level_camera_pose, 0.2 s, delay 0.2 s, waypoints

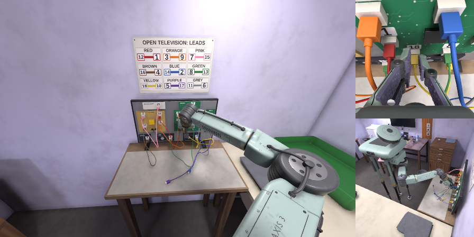R 38 390 634, -4 73 69, 100 4 2, 13. Base. Head -3 27. Camera 560, 0 45 89, 100 0 0
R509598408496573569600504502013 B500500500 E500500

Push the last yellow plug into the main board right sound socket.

R509598411495572570600504503000
